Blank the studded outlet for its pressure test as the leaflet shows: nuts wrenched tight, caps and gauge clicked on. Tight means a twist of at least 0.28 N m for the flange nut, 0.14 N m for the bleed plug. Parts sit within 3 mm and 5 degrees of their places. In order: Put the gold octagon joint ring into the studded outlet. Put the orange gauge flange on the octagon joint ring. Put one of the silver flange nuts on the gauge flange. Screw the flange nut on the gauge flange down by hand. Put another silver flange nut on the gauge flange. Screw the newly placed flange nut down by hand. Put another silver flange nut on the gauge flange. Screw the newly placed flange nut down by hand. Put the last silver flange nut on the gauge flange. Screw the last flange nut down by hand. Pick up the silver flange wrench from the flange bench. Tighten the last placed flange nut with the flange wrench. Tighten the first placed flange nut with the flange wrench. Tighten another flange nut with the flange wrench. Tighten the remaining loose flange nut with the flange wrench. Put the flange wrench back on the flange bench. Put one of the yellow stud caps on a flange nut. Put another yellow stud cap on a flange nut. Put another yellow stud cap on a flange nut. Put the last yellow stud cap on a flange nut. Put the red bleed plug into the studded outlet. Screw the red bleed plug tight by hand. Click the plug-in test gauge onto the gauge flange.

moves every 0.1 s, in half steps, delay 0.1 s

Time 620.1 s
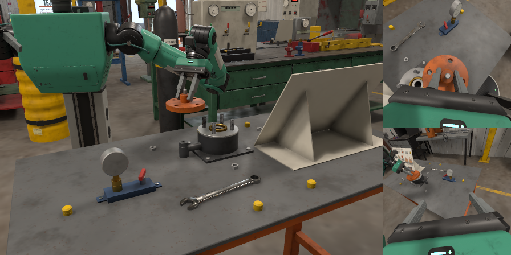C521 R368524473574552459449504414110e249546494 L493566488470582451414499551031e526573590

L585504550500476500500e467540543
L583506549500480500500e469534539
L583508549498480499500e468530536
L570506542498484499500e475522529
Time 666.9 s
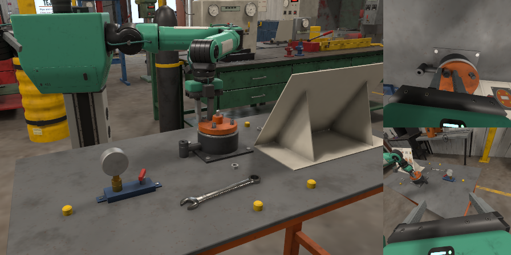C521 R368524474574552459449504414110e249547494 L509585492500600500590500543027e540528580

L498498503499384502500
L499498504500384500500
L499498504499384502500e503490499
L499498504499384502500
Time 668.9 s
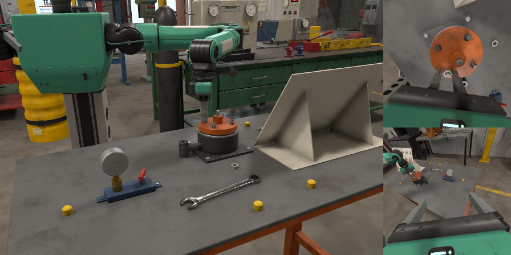C521 R368524474574552459449504414110e249547494 L509585492500600500492500400027e540527580

L499498504500444500486
L499496504500472500500
hold
L497498508500498500500
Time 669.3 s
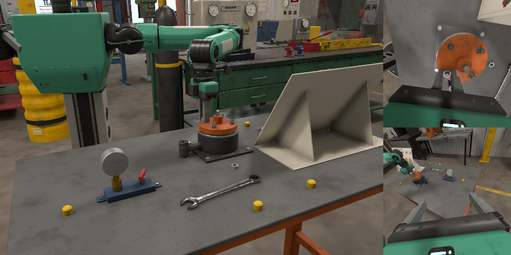C521 R368525473574552459449504414110e249547494 L509585492500600500538500407019e540527580

L497498508500506500500
L497498508500540500500
L497498508501576498500
L497498508501602498500
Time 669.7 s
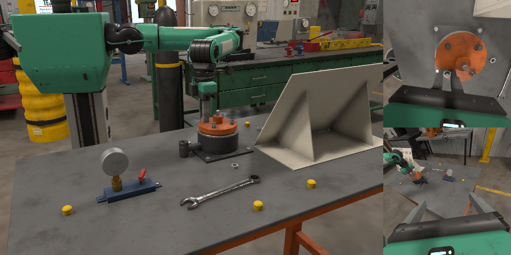C521 R368525473574552459449504414110e249547494 L509585492500600500520500402018e540529580

L497498508501616498500
L499498509501620498500
L499498509501622498500
L499498509501622498500
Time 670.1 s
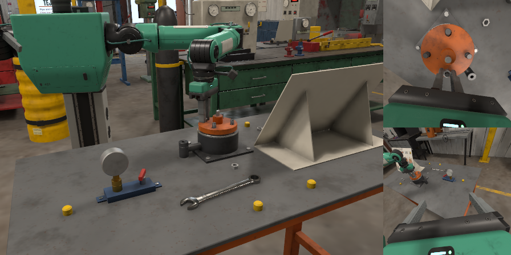C521 R368525473574552459449504414110e249547494 L509585492500600500442500419018e540527580

L499498509499622497500
L499498509499622497500e501496498
L499498509501622498500e502474497
L499498509502622497500
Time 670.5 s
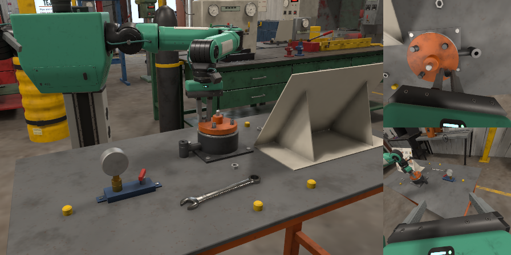C521 R368524473574552459449504414110e249546494 L509585492500600499400500494018e540529580

L499498509501620496500
L499498509499622497500
L499498509501622498500
L500498507502620497500
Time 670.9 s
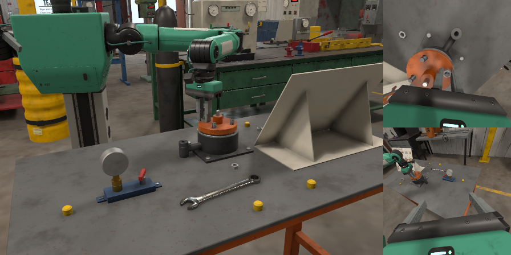C521 R368525473574552459449504414110e249547494 L509585492500600499432501573018e539530581

L500498507501620496500
L500498507499620497500
L500498507501622498500
L499498509501622498500
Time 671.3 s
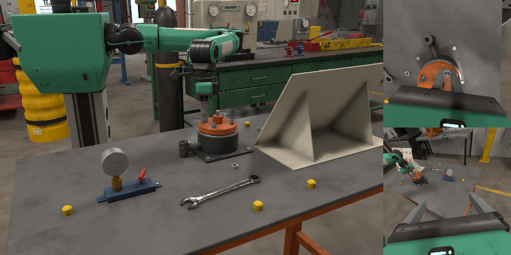C521 R368525473574552459449504414110e249547494 L509585492500600499513501599018e539531581

L500498507501618498500
L500498507501592496500
L500498507499562497500
L500498507501532498500e501482498
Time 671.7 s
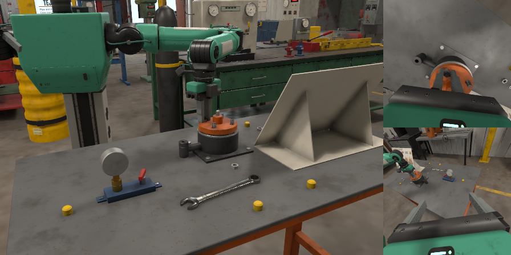C521 R368524474574552459449504414110e249547494 L509586492500600499576501565018e540529580

hold
hold
hold
L500498507500508500500
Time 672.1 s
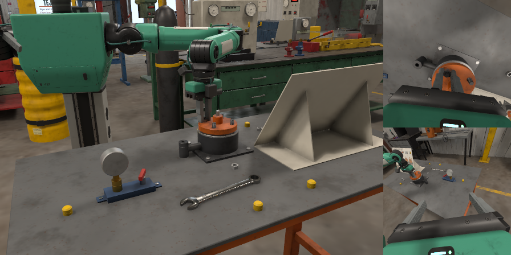C521 R368524474574552459449504414110e249547494 L509586492500600499581501558018e540529580

L500498507500514500500
L500498507501518498500
L498498506501520498500
L498498506500520500500
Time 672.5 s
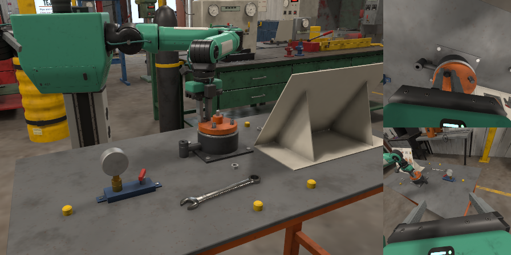C521 R368524474574552459449504414110e249547494 L509586492500600499587501550018e540529580

L500498507500520500500e501500498
L500498507501520498500
L500498507501520498500
L498498506500520500500
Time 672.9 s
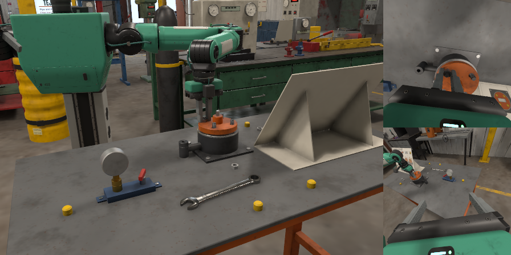C521 R368524473574552459449504414110e249547494 L509586492500600499593501538018e540528580

L500498507500520500500
L500498507501520498500
L498498506501520498500
L498498506500516500500
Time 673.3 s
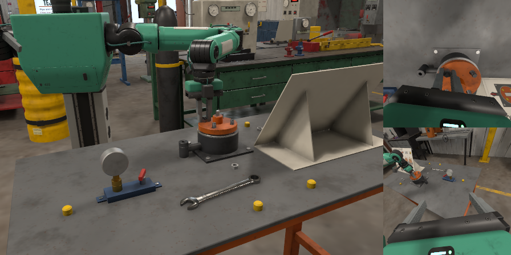C521 R368525473574552459449504414110e249547494 L509586492500600499596501527018e540529580

L500498507500510500500
L500498507501508498500
L498498506501508498500
L498498506500508500500
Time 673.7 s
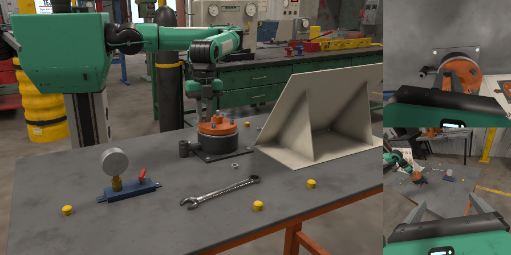C521 R368524474574552459449504414110e249547494 L509586492500600499598500518018e540528580

L500498507500508500500
L500498507500508500500
L500498507501508498500
L498498506501508498500
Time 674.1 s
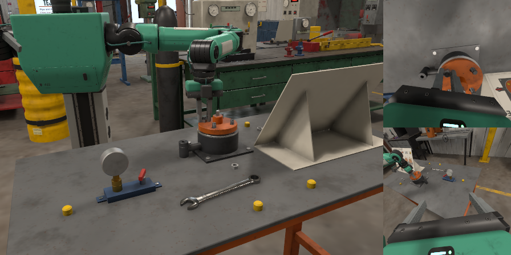C521 R368525473574552459449504414110e249547494 L509586492500600499599501514018e540530581

L498498506500508500500
L500498507500508500500
L500498507501508498500
L500498507501508498500
